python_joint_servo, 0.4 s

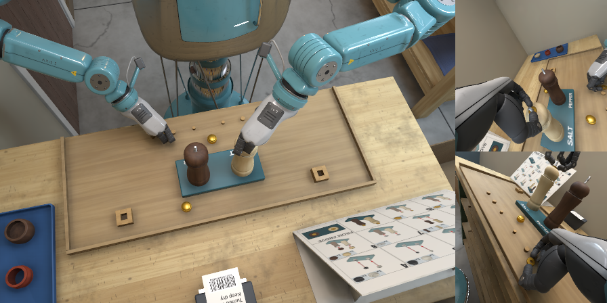R joints 40 72 -87 132 11 -35 66, 297 -192 8, -8 19 -98, 88 47 2, 9, tips 17 30 107, 18 64 108, 6 43 74. L joints 81 28 -82 107 65 -59 37, 448 -18 181, -13 -12 -98, -68 73 0, 6, tips 17 -32 106, 18 -61 108, 6 -45 65. Torso joints 342. Base. Camera 735 -155 819, -39 13 -91, 24 97 4
right.servo_j([0.696, 1.253, -1.513, 2.303, 0.184, -0.606, 1.154])
right.gripper.move(0.009)
right.move_thumb(0.017, 0.030, 0.107)
right.move_index(0.018, 0.064, 0.108)
right.move_middle(0.006, 0.043, 0.074)
left.servo_j([1.409, 0.489, -1.428, 1.871, 1.135, -1.026, 0.650])
left.gripper.move(0.006)
left.move_thumb(0.017, -0.032, 0.106)
left.move_index(0.018, -0.061, 0.108)
left.move_middle(0.006, -0.045, 0.065)
torso.move(0.342)
base.move(0.000, 0.000, 0.000)

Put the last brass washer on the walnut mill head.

right.servo_j([0.698, 1.252, -1.515, 2.297, 0.189, -0.598, 1.147])
right.gripper.move(0.002)
right.move_thumb(0.018, 0.034, 0.106)
right.move_index(0.019, 0.056, 0.108)
left.servo_j([1.473, 0.486, -1.380, 1.895, 1.211, -1.089, 0.652])
left.gripper.move(0.016)
left.move_thumb(0.017, -0.025, 0.106)
left.move_index(0.017, -0.069, 0.107)
left.move_middle(0.006, -0.043, 0.072)
